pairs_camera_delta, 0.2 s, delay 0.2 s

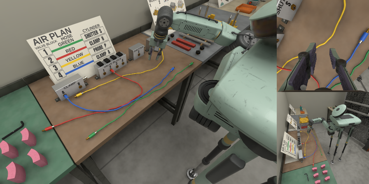R 90 -208 849, -10 47 88, 97 24 -2, 30. Base. Camera 608, -2 -67 -74

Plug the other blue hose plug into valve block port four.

position x=+63 y=-2 z=+1 rotation rx=-9.3 ry=+11.1 rz=+9.3 | base forward=+0 left=+0 turn_left=+0.0
